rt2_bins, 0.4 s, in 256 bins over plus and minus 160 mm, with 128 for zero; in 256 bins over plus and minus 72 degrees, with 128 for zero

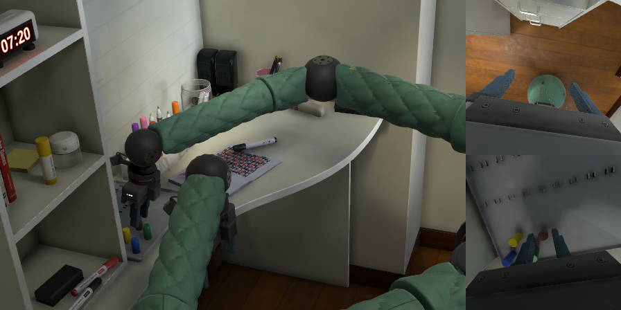R 931 9 789, 20 1 -98, 7 -100 0, 34. L 614 188 865, 0 0 -100, 0 -100 0, 110. Base. Camera 9 1191 1768, 42 -77 -49, -89 -45 -7

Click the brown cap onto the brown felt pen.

0 129 128 123 128 128 128 176 128 128 128 128 128 128 0 128 128 128
